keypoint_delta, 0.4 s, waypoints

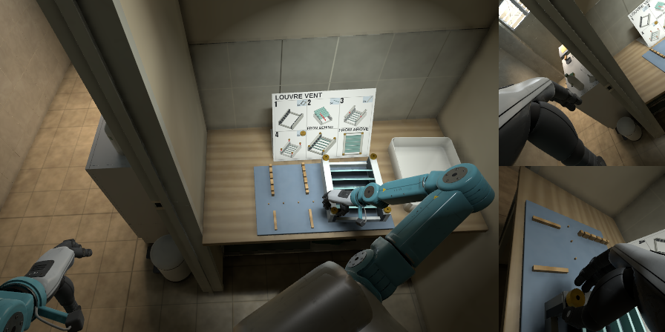R 269 1122 577, -1 100 0, -79 -1 62, 34, tips 15 22 124, 21 71 125, 5 71 125. L -333 616 177, 1 100 0, 18 0 -98, 96, tips 15 12 123, 21 -106 124, 4 -106 125. Base. Camera 1216, -3 82 57, 100 4 0

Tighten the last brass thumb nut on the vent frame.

R501501501503499524500500472t500504499i500497500m500498499 L501500500499500501498500501 B500500500
